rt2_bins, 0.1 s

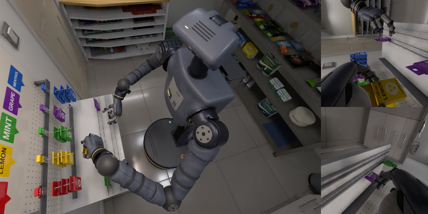R 466 -115 115, 88 10 -47, -25 93 -27, 63, tips 14 8 125, 24 85 126, 6 85 126, -10 40 66, -22 39 59. L 561 83 237, 73 -15 -66, 25 97 5, 47, tips 15 -14 124, 24 -77 126, 6 -77 125, -10 -42 56, -22 -42 51. Base. Camera 346 311 948, -23 -42 -88, -94 31 9

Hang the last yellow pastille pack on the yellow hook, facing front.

0 131 115 129 133 136 120 89 128 128 128 128 128 128 128 128 128 128 128 128 128 128 128 132 130 129 126 131 140 168 128 128 128 128 128 128 128 128 128 128 128 128 128 128 128 128 128 128
